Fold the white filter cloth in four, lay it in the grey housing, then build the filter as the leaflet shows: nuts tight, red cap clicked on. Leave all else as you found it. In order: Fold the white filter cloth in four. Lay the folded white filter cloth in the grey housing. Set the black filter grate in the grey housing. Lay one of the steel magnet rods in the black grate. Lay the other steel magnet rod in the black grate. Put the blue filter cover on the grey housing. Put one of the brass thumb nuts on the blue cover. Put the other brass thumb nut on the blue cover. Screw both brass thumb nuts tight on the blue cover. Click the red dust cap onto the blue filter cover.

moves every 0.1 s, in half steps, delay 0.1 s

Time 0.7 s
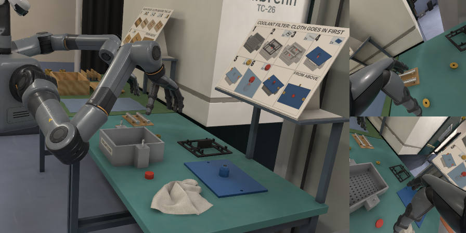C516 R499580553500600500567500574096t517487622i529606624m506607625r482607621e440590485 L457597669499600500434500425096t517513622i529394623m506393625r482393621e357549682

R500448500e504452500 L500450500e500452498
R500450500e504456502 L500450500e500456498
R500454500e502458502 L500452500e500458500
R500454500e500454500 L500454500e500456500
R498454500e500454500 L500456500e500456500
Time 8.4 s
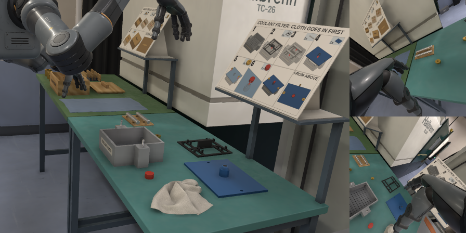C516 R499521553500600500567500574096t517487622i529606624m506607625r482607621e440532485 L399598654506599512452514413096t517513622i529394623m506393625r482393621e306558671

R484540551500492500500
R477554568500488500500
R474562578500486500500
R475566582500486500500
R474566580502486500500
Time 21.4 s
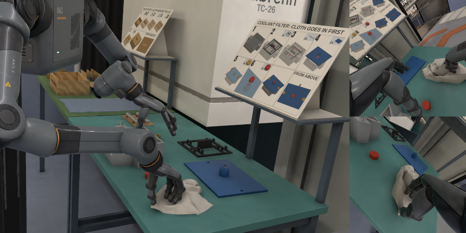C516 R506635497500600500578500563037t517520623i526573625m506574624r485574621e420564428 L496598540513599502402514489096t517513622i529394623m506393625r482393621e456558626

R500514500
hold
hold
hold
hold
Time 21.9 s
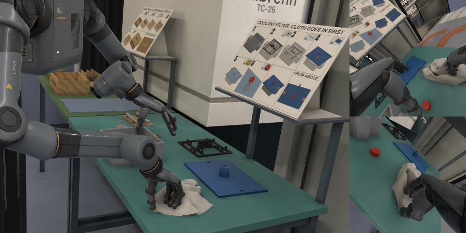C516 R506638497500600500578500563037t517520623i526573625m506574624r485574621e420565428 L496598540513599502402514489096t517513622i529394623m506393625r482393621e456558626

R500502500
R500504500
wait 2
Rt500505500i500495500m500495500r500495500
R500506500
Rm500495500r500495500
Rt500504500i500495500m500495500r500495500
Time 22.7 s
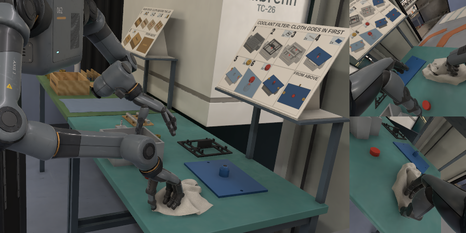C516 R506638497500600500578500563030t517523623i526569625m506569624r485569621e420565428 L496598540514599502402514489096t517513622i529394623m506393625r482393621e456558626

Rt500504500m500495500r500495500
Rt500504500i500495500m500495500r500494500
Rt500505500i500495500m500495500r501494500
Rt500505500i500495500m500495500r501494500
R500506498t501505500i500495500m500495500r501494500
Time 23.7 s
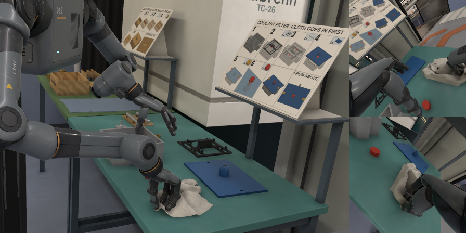C516 R506638497500600500578500563005t516533624i524554625m506553625r487551621e420565428 L496598540514599502402514489096t517513622i529394623m506393625r482393621e456558626

R500506500t500506500i499493499m500495500
Rt500507500m500495500
Rt501510498i499493498m500497499
R498506498t503525491i499486494m500492496
Rt505536483i498479490m500488493
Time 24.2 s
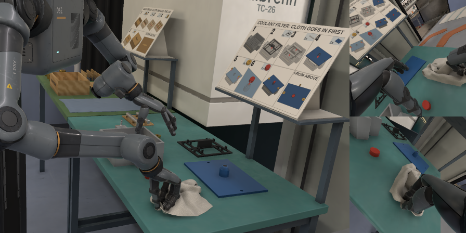C516 R506638497500600500578500563000t516536625i524551625m506550626r487548621e420565428 L496598540514599502402514489096t517513622i529394623m506393625r482393621e456558626

Rt506538481i498476488m500487493
hold
hold
hold
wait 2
R502476506 L502498506490502501500t500496501i500504501m500504500r500504500
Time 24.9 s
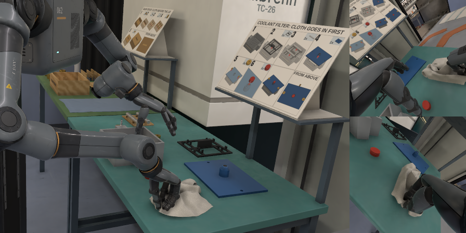C516 R506638497500600500578500563000t514537624i524549625m506550626r487548620e420565428 L496598540514599502402514489096t517513622i529394623m506393625r482393621e456558626

R505446512 L503496514480502502500t500491502i499509501m500510500r501510500
R509420517t508536482 L504494524472504500500t500490501m500512500r501512500
R510408519 L506494528468504501500i500505500m500505500r500505500
R510402521 L506494528466504501500t500495500i500505500m500505500r500504500
R512402521 L506494526466504501500t500496501m500502500r500503500e457438560
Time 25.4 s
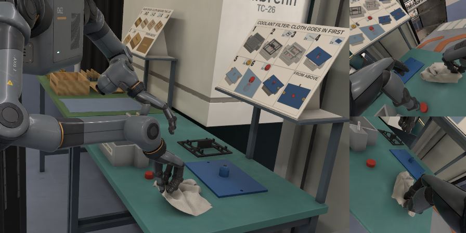C516 R508620500500600500578500563000t513538624i524549624m506550626r487548620e424561425 L497597544512597480401510489082t517502623i528404625m506404625r483404621e447548641

R512404519 L506492524464504501500t500486501i499509501m500506500
R510404521502500500500 L506494526464504501500t500499500i500501500m500501500r500501500
R512404523506498496500 L504494526464504501500
R512404527507496491500 L504494526466506501500
R513406531511494489500 L506494524466506501500
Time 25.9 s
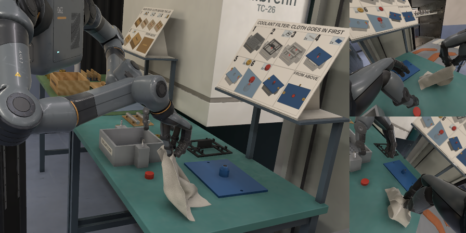C516 R511594506503600503577496564000t513538624i524549624m506550626r487548620e432556424 L498595549510585449401506491073t517498624i528408625m506407625r483407621e435532652

R515408533513494487500 L506496524464504501500
R517410533515494485500 L506496524464504501500
R517410535517492483500 L506498524464506501500
R515410535515492483500 L506498524466504503500
R515410533515492485500 L504498524468504503500
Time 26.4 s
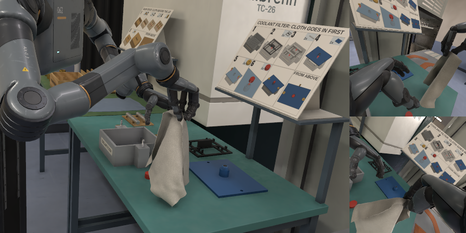C516 R516569516516597516571477567000t513538624i524549624m506551626r487548620e439554425 L500593555505565424400502495075t517499624i528408625m506407625r483407621e418535653

R517410533517494485500 L504498520472502500500
R515414533517494485500 L503498514480502500500
R512428527513494487500 L502498506
R510446519509496489500 L502500502496500500500
R507470509505498494500
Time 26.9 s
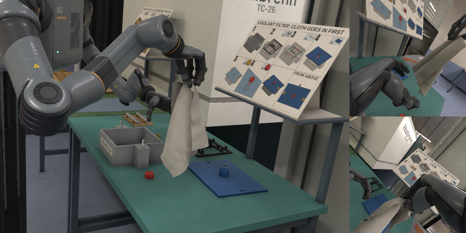C516 R520546525527592529563460566000t513538624i524549624m506551626r487548620e446552429 L501592558503550414400500497075t517499624i528408625m506407625r483407621e407544648

hold
hold
hold
hold
hold
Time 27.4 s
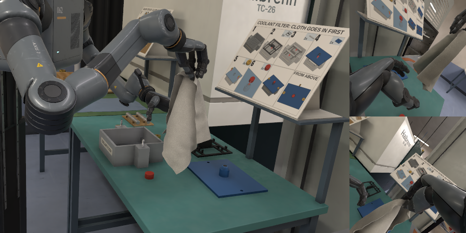C516 R521544525529591531562458566000t513538624i524549624m506551626r487548620e446552429 L501592558503550413400500496075t517499624i528408625m506407625r483407621e407544648

hold
hold
hold
hold
hold
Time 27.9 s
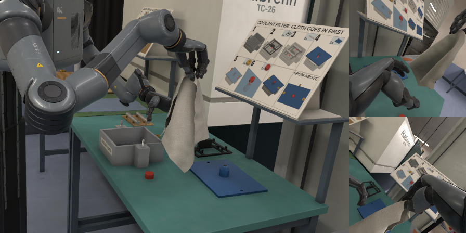C516 R521544525529591531562458566000t513538624i524549624m506551626r487548620e446552429 L501592558503550413400500496075t517499624i528408625m506407625r483407621e407544648

hold
hold
hold
hold
hold
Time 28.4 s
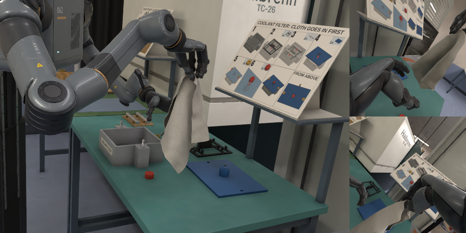C516 R521544525529591531562458566000t513538624i524549624m506551626r487548620e446552429 L501592558503550413400500496075t517499624i528408625m506407625r483407621e407544648

hold
hold
hold
hold
hold
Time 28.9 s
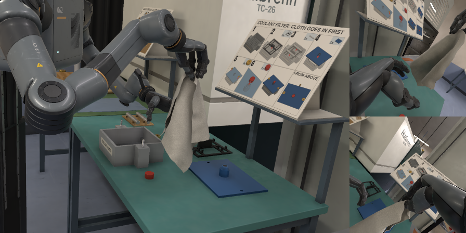C516 R521544525529591531562458566000t513538624i524549624m506551626r487548620e446552429 L501592558503550413400500496075t517499624i528408625m506407625r483407621e407544648

hold
hold
hold
hold
hold
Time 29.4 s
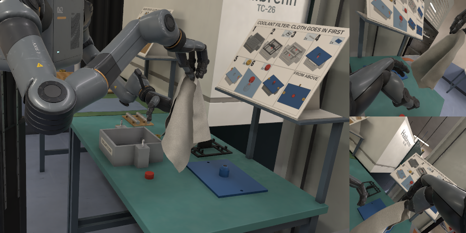C516 R521544525529591531562458566000t513538624i524549624m506551626r487548620e446552429 L501592558503550413400500496075t517499624i528408625m506407625r483407621e407544648

hold
hold
hold
hold
hold
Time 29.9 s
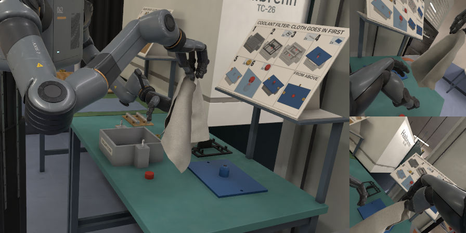C516 R521544525529591531562458566000t513538624i524549624m506551626r487548620e446552429 L501592558503550413400500496075t517499624i528408625m506407625r483407621e407544648

hold
hold
hold
hold
hold
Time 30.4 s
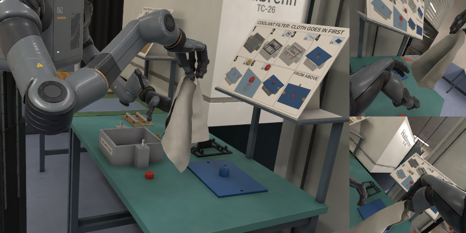C516 R521544525529591531562458566000t513538624i524549624m506551626r487548620e446552429 L501592558503550413400500496075t517499624i528408625m506407625r483407621e407544648

hold
hold
hold
hold
hold
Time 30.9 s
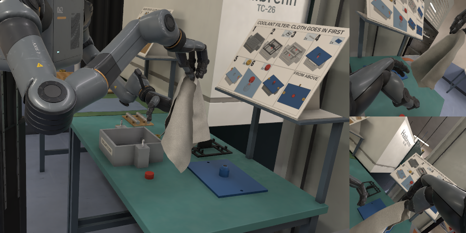C516 R521544525529591531562458566000t513538624i524549624m506551626r487548620e446552429 L501592558503550413400500496075t517499624i528408625m506407625r483407621e407544648

hold
hold
hold
hold
Re507476483
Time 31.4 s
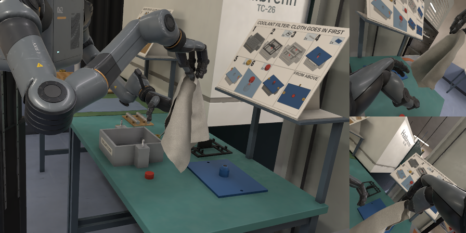C516 R521544525529591531562458566000t513538624i524549624m506551626r487548620e446552429 L501592558503550413400500496075t517499624i528408625m506407625r483407621e407544648

Re511440459
R500500500e512416449
Re510408453
Re509410461
R500500498e508412469
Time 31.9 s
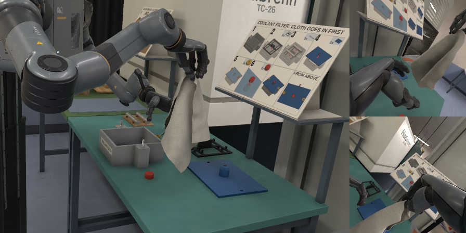C516 R521544525529591531562458566000t513538624i524549624m506551626r487548620e449531418 L501592558503550413400500496075t517499624i528408625m506407625r483407621e407544648

Re506416477
Re507420487
Re503426490
R500500498e506426496
Re504434496
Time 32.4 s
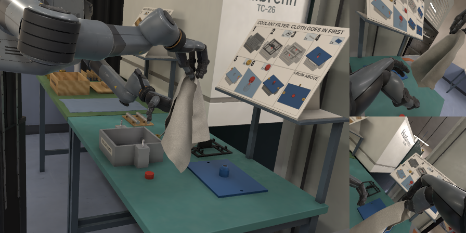C516 R521544526529591531562458566000t513538624i524549624m506551626r487548620e451514414 L501592558503550413400500496075t517499624i528408625m506407625r483407621e407544648

Re502438500
Re502440504
R500500498500500502500e503448508
Re500450506
Re503452512
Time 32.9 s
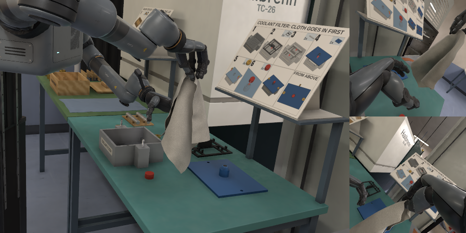C516 R521544525529591531562458566000t513538624i524549624m506551626r487548620e451495415 L501592558503550413400500496075t517499624i528408625m506407625r483407621e407544648

Re503454514
Re501456512
Re501460512
R500500500500504500500e503468512
R500498500500514500500e505480510
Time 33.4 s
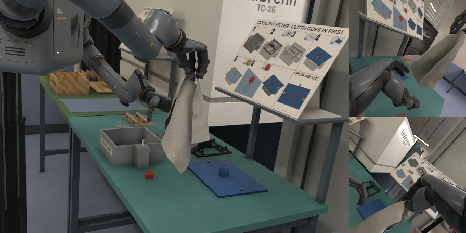C516 R521544525529591531562458566000t513538624i524549624m506551626r487548620e452485418 L501592558503550413400500496075t517499624i528408625m506407625r483407621e407544648

R498498500500524500500
R496500502500532500500
R496500504500536500500
R498500504500538500500e526488528
R500500502500538500500
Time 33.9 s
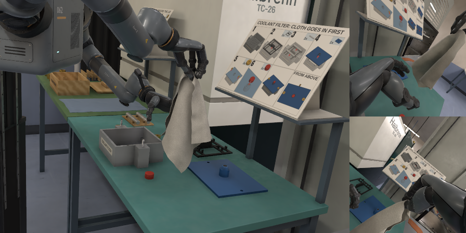C516 R521544525536591523577458547000t513538624i524549624m506551626r487548620e456483422 L501592558503550413400500496075t517499624i528408625m506407625r483407621e407544648

R500500502498538500500
R498500502498538500500
R498500502500538498500
R500500504500538498500e538490551
R500498504498538500500
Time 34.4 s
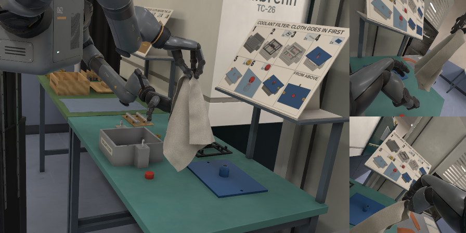C516 R521544525541591509589458517000t513538624i524549624m506551626r487548620e465481433 L501592558503550413400500496075t517499624i528408625m506407625r483407621e407544648

R500498504498538500500
R500500504500538500500
R500500502500538500500
R500500502498540500500e527488566
R500500504498540500500
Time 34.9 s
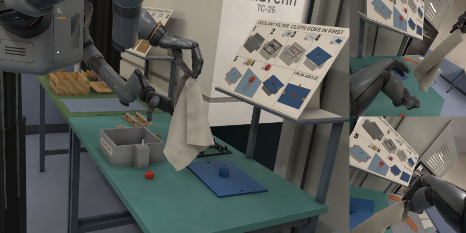C516 R521544525541591494590458485000t513538624i524548624m506551626r487548620e474479448 L501592558503550413400500496075t517499624i528408625m506407625r483407621e407544648

R502498504498538500500e521498560
R502498504500538500500e517496557
R502498502500538500500e509480563
R500500502500538500500e502468570
R500498502500538500500e496464571
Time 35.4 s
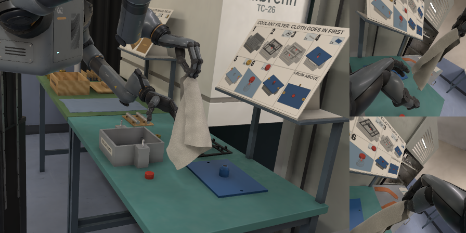C516 R521544526536591479579458455000t513538624i524548624m506551626r487548620e477476464 L501592558503550413400500496075t517499624i528408625m506407625r483407621e407544648

R500498504500538500500e492466571
R502498502498538500500e490468569
R502498502498538500500e486472569
R502498502500538500500e481474568
R502498502500534500500e481480562
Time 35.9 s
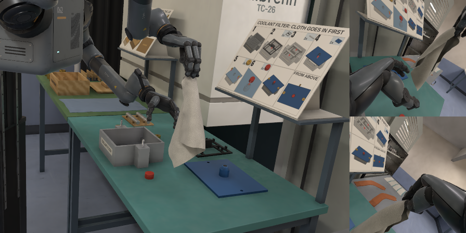C516 R521544526526591467558458430000t513538624i524548624m506551626r487548620e474468483 L501592558503550413400500496075t517499624i528408625m506407625r483407621e407544648

R502498500500526500500e482484550
R500498500500518500500e487488535
hold
R500500500500502500500
hold
